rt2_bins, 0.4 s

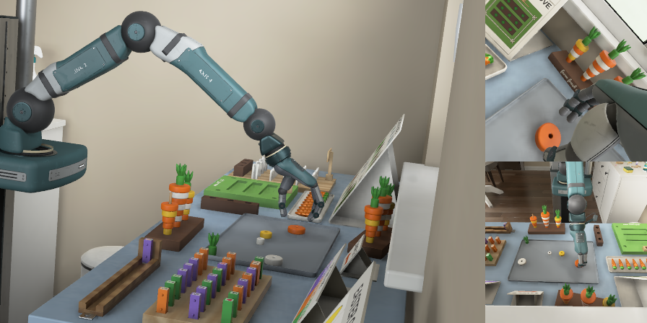R 735 85 52, 0 0 -100, 100 10 0, 50, tips 15 14 124, 24 79 126, 6 79 125. Base. Camera 1016 -1806 515, -22 96 -18, 97 24 10

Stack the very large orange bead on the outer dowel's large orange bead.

0 128 128 106 128 128 128 121 128 128 128 128 128 128 128 128 128 128 128 128
